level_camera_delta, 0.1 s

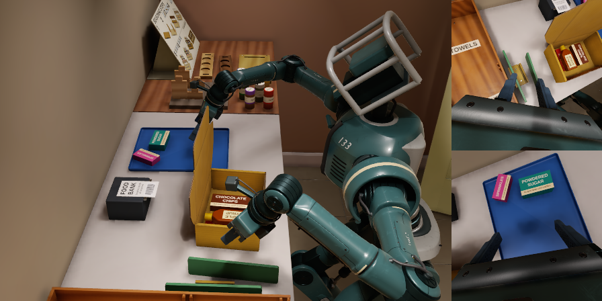R -108 898 1512, -51 86 5, 12 1 99, 110. L 14 781 853, -45 82 36, 62 0 78, 41. Base. Camera 1005, 0 55 84, 100 1 0

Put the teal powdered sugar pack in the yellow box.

R451505522501500502500 L500500500 B500500500
